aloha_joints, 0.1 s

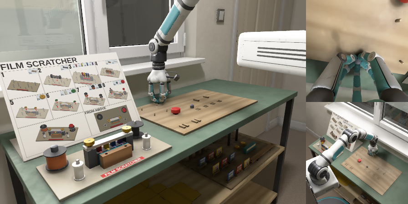R joints -17 67 69 0 44 -49, 684 190 786, 0 0 -100, 40 92 0, 13, tips 0 -14 146, 16 -5 146, 10 13 147, -8 11 147, -12 -4 146. Torso joints 734. Base. Camera -280 626 1103, 88 -37 -29, -39 -92 -2
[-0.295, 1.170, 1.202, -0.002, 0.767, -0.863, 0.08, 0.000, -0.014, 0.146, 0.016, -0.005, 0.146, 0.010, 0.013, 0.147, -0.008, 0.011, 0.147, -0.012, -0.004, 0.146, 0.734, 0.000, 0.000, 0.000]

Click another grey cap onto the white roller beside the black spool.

[-0.295, 1.170, 1.203, -0.002, 0.766, -0.863, 0.00, 0.000, -0.001, 0.139, -0.002, 0.001, 0.136, -0.002, -0.003, 0.135, 0.003, -0.005, 0.135, 0.006, 0.002, 0.135, 0.734, 0.000, 0.000, 0.000]
